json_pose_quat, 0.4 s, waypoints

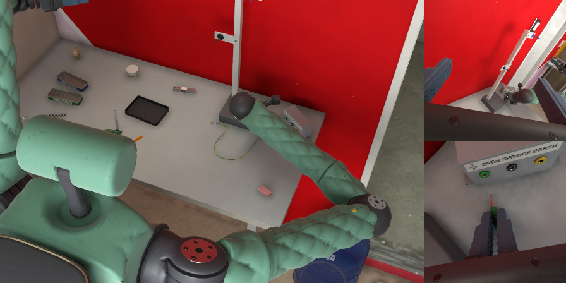R 826 -186 16, 49 -36 -80, -59 -81 0, 7. L 709 392 469, 64 -77 -7, -74 -64 20, 110. Camera -444 -505 1423, 61 26 -75, 39 -92 0
{"right": {"position": [0.826, -0.186, 0.016], "rotation": [0.098, 0.901, -0.295, 0.304], "gripper": 0.007}, "left": {"position": [0.709, 0.392, 0.469], "rotation": [0.350, 0.690, -0.243, 0.585], "gripper": 0.110}}

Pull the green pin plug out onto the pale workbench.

{"right": {"position": [0.826, -0.186, 0.015], "gripper": 0.020}, "left": {"position": [0.709, 0.393, 0.469]}}
